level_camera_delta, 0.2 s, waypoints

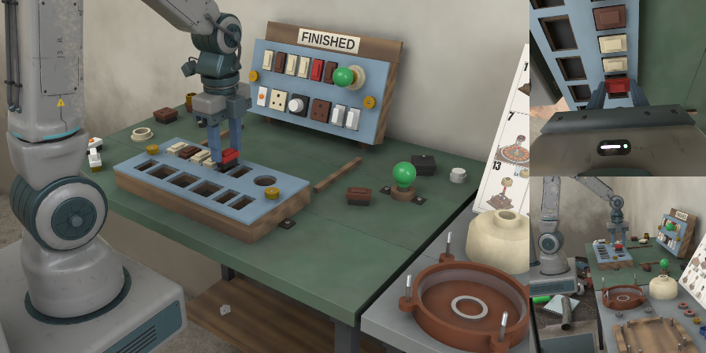R -93 485 1028, 0 100 -1, 64 0 77, 43. Camera 565, -2 47 88, 100 4 0

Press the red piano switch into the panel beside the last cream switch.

R500502500500500500488
